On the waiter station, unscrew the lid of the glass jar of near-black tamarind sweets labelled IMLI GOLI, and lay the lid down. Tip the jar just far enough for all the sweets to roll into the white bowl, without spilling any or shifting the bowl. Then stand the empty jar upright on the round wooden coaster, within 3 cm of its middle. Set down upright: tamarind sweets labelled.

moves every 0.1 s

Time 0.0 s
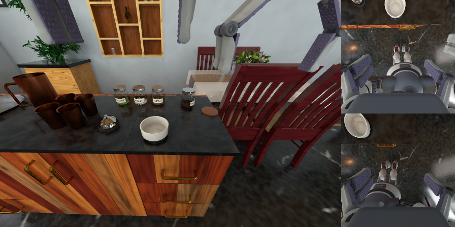C534 R538511297500600500600500498120e587482260 L489502288500600500600500498120e435474259

R500500500500500500480
R500503504502499500500 L500500500500504500500
R499507510504499501500 L500500500500510500500
R499515521508498501500 L500500500500518500500
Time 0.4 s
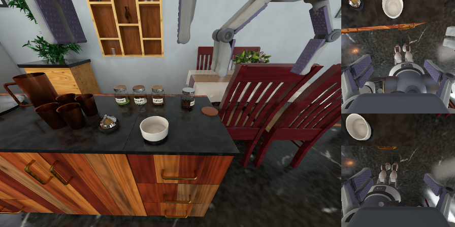C534 R538512299500600503600500499120e587482260 L489502288500600500600500492120e435474260

R499523533513496502500 L500500500500526500500
R498528541516495503500 L500500500500530500500
R498530545518495504500e515516509 L500500500500531500500
R498531546519495504500e516518509 L500500500500530500500e499507511
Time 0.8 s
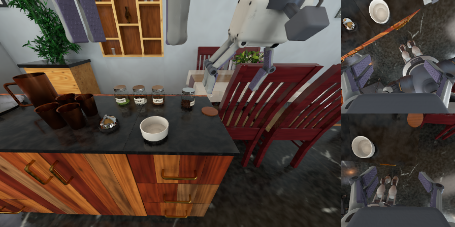C534 R537525317495596526600504507100e592487263 L489502288500600500585500447120e435476263

R498532546519495504500e514518509 L500500501500530500500
R498532546519494503500e513519509 L500501500500530500500e501503505
R498530546520494503500e512519509 L500500500500531500500
R497531545520494504500e511520510 L500500499500531500500e501499499
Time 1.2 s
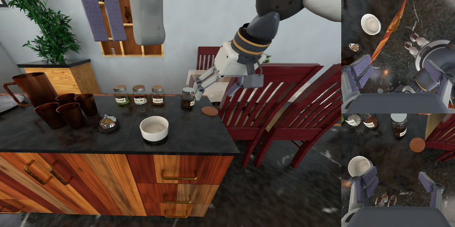C534 R536539337488586549599505516100e596494267 L489501288501600500553500415120e434478266

R498531546520495504500e510522511 L500500500500530501500
R498531546520495504500 L500500500500530501500e501498498
R498531546519494504500 L500500500500531500500
R497531545519494504500 L500500500500531500500e499499498
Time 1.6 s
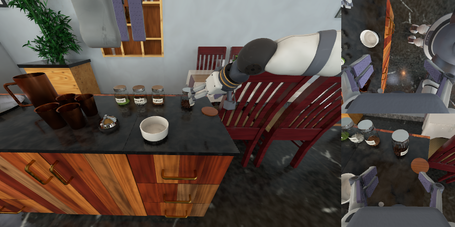C534 R535552357480570569597504524100e598504273 L489502288500600500510500400120e435478266

R497532545520495503500 L500501501500530500500
R498530543519495503500 L500500500500530500500e500499499
R498528541518494504500 L500500500500531500500
R499523533515495503500 L500499500500526500500e500499498
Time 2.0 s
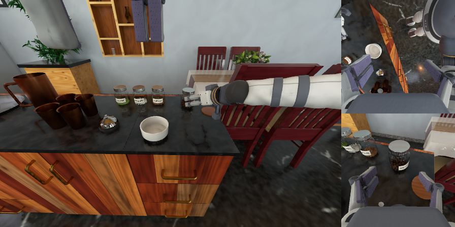C534 R534565374471550582595501532100e597517281 L489502288500600500465500406120e435478266

R499518523511497502500 L500500500500520500500
R500509513507498501500 L500500499500513500500
R500503505504499501500
L500500500
